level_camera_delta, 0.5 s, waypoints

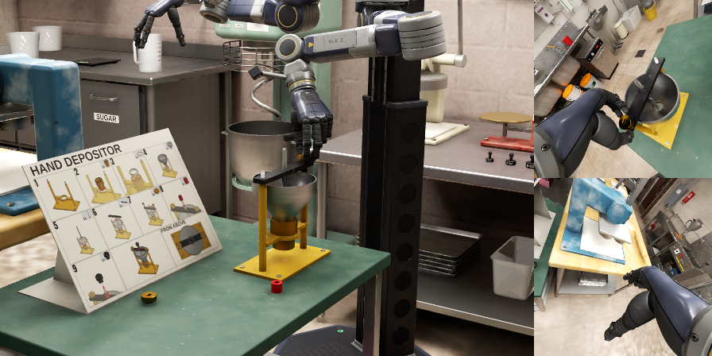R -283 222 2223, 0 100 0, -89 0 -45, 96, tips 15 -12 123, 21 106 124, 4 106 125, -13 107 122, -28 104 102. L 83 412 1736, -1 100 1, -35 -1 94, 33, tips 15 -23 124, 24 -71 125, 7 -71 125, -10 -41 65, -22 -40 58. Base. Camera 1419, 0 26 97, 100 0 0

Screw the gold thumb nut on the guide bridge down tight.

R500500501t500500500 L500498501501420499491t500494500i500506500m500506500r500500501l501501501 B500500500
